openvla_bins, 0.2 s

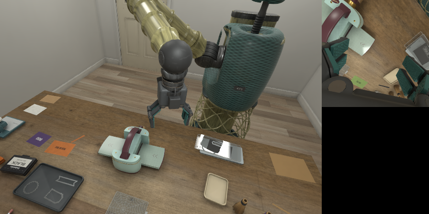R 27 49 578, -5 78 63, 99 -5 14, 105. Camera 1370, 5 -78 -62

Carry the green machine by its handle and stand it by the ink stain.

91 129 125 126 149 146 238
